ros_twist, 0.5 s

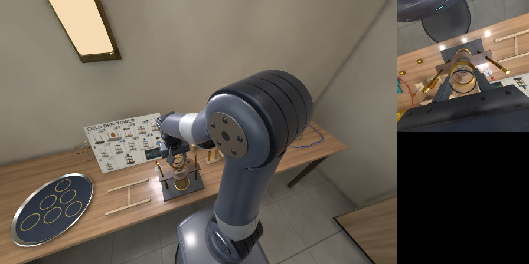R 372 110 263, -1 -1 -100, 0 100 -1, 54. Base. Camera 17 129 803, 66 -22 -72, -31 -95 0

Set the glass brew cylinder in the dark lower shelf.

twist: {linear: {x: 0.000, y: -0.001, z: -0.023}, angular: {x: 0.02, y: 0.00, z: 0.00}}
gripper: {position: 0.041}
cmd_vel: {linear: {x: 0.000, y: 0.000}, angular: {z: 0.000}}
